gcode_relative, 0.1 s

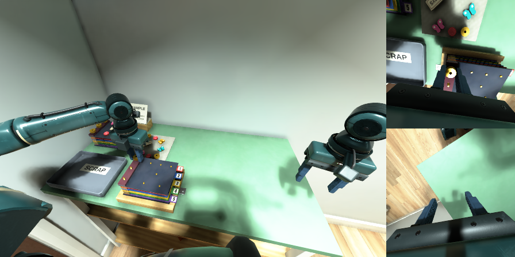R 434 -240 939, 1 0 -100, 16 99 0, 68. L 398 325 900, -1 0 -100, 1 -100 0, 23. Base. Camera 112 25 1309, 76 22 -61, 28 -96 0

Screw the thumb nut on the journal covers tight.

T2 G91 G1 X0.0 Y0.0 Z0.0 A0.1 B0.0 C-6.5 S19.8
